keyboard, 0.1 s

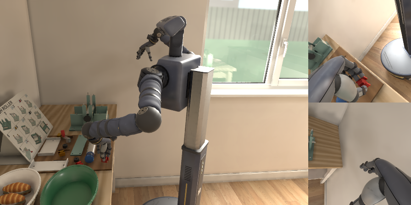R -61 313 1797, 0 100 0, -87 0 50, 96, tips 15 -12 123, 21 106 124, 4 106 125, -13 107 122, -28 104 102. L -216 673 1027, 0 100 0, -26 0 -97, 18, tips 15 -29 124, 22 -62 126, 3 -62 126, -13 -56 122, -27 -57 109. Base. Camera 731, 1 34 94, 100 -4 0

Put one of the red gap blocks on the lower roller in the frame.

L> a7 r9 w19 q1 x15
